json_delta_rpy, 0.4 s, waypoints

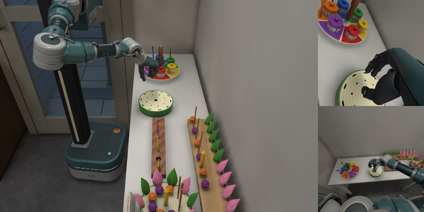R 409 -197 152, 0 2 -100, 62 78 1, 28, tips 15 25 124, 24 68 125, 7 69 125, -10 40 66, -22 39 59. Base. Camera 560 -1229 841, -7 76 -64, 99 10 2

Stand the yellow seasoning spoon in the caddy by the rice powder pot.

{"arm": {"position": {"x": 34.2, "y": -143.7, "z": 3.9}, "rotation": {"roll": -1.0, "pitch": -0.1, "yaw": -18.0}, "thumb": {"thumb_x": 0.0, "thumb_y": -0.2, "thumb_z": 0.0}, "ring": {"ring_x": -0.1, "ring_y": 0.4, "ring_z": -0.1}, "little": {"little_x": 0.2, "little_y": 0.0, "little_z": 0.0}}}
